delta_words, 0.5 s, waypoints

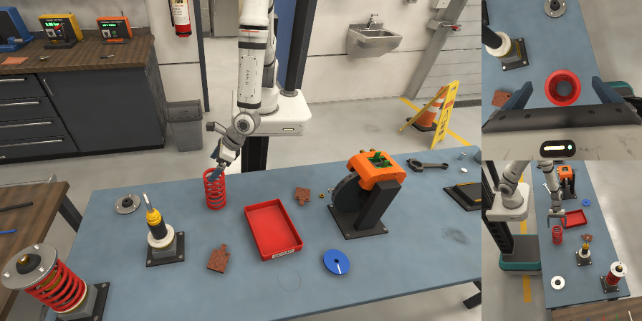R -96 587 618, -53 85 -1, -1 0 100, 110. Base. Camera 1528, 0 67 74, 100 -1 0

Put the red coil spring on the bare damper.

R left 10 down 48 tipaway 0 B500500500
